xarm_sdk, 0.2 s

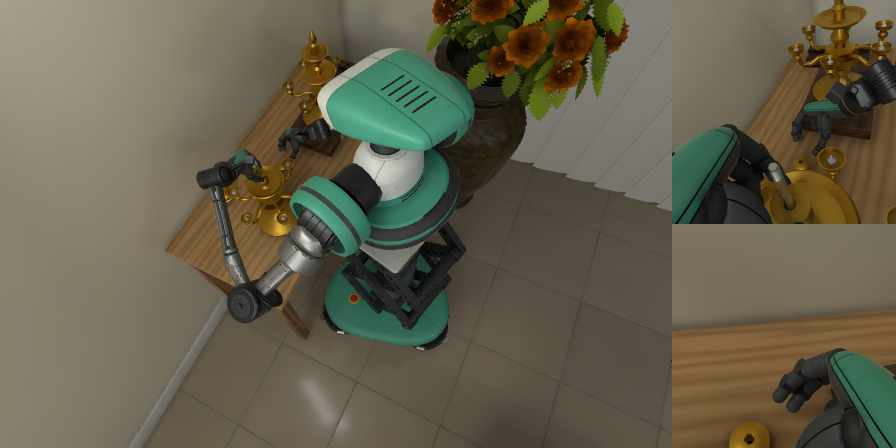R 520 -22 782, 14 51 -85, 96 -27 0, 45, tips 15 17 124, 24 77 125, 6 77 125, -10 40 66, -22 39 59. L 390 165 997, -22 -33 -92, -81 59 -1, 18, tips 14 -24 124, 16 -68 125, 6 -45 63, -10 -43 56, -22 -42 50. Base. Camera -317 461 2022, 36 -28 -89, -74 -67 -9
right.set_servo_cartesian([520.2, -22.4, 781.6, -179.9, -32.1, 74.4])
right.set_gripper_position(397)
right.move_thumb(14.5, 16.8, 124.3)
right.move_index(24.1, 76.6, 125.3)
right.move_middle(6.0, 76.7, 125.2)
right.move_ring(-9.7, 40.0, 66.0)
right.move_little(-21.5, 38.9, 59.3)
left.set_servo_cartesian([389.9, 164.6, 996.6, -179.1, -23.2, -126.2])
left.set_gripper_position(156)
left.move_thumb(14.4, -24.0, 123.9)
left.move_index(15.6, -68.4, 124.9)
left.move_middle(6.3, -44.8, 62.9)
left.move_ring(-9.7, -42.7, 56.0)
left.move_little(-21.9, -41.9, 50.5)
base.move(0.0, 0.0, 0.0)

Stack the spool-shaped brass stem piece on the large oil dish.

right.set_servo_cartesian([520.1, -22.4, 781.6, -180.0, -32.1, 74.5])
right.set_gripper_position(401)
right.move_thumb(14.6, 16.9, 124.3)
right.move_index(24.1, 76.0, 125.3)
right.move_middle(5.6, 76.1, 125.2)
right.move_ring(-9.7, 40.2, 65.7)
right.move_little(-21.4, 38.9, 59.3)
left.set_servo_cartesian([389.4, 165.0, 994.1, -179.0, -23.1, -126.2])
left.set_gripper_position(20)
left.move_thumb(15.2, -34.6, 121.8)
left.move_index(17.0, -56.9, 122.1)
left.move_middle(6.3, -44.8, 62.8)
left.move_ring(-9.8, -42.9, 56.0)
left.move_little(-21.4, -41.5, 50.7)
base.move(0.2, 0.0, 0.0)
